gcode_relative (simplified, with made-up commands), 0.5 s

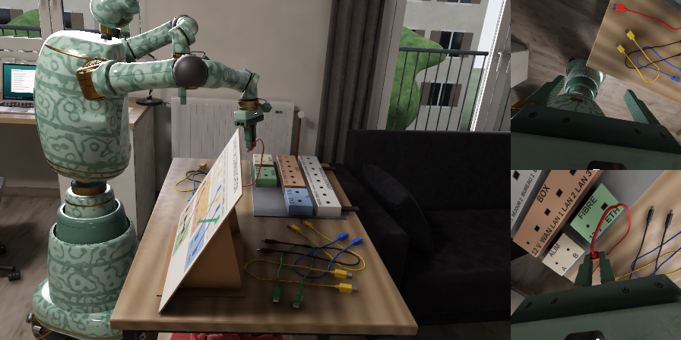R 568 -222 118, 10 -8 -99, -70 -72 -1, 14. L 345 -50 240, 0 0 -100, 0 -100 0, 110. Base. Camera 255 -1636 582, 21 91 -36, 98 -21 6

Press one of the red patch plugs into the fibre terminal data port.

T1 G91 G1 X12.1 Y-37.7 Z1.8 A-9.4 B-10.4 C15.6 S0.0
